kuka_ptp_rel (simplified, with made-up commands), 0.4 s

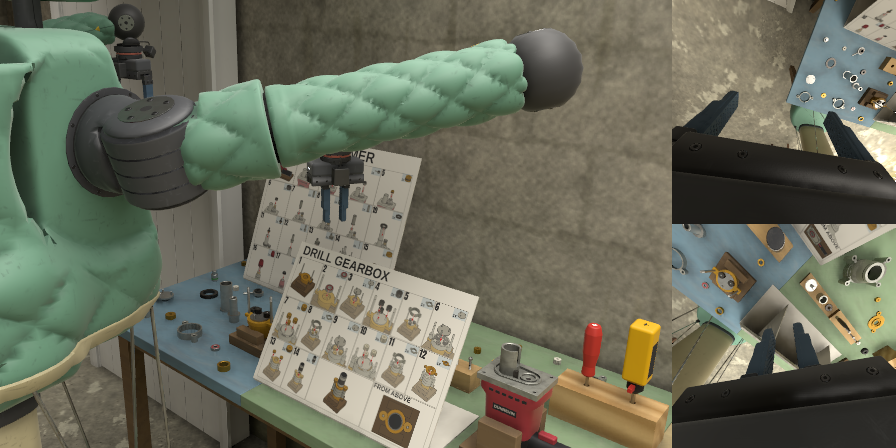R joints 109 49 -115 128 93 -73 24, 600 -170 317, 0 1 -100, 79 -62 0, 25. L joints 99 78 -83 117 -82 102 -141, 625 476 480, 0 0 -100, -3 -100 0, 110. Torso joints 746. Base. Camera -545 -954 762, 78 53 -32, 57 -82 1

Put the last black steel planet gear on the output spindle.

R: PTP_REL {A1 3.49, A2 11.59, A3 -1.97, A4 2.58, A5 0.05, A6 -3.42, A7 -0.64}
L: PTP_REL {A1 -0.03, A2 0.04, A3 -0.02, A4 -0.12, A5 0.00, A6 -0.03, A7 -0.15}
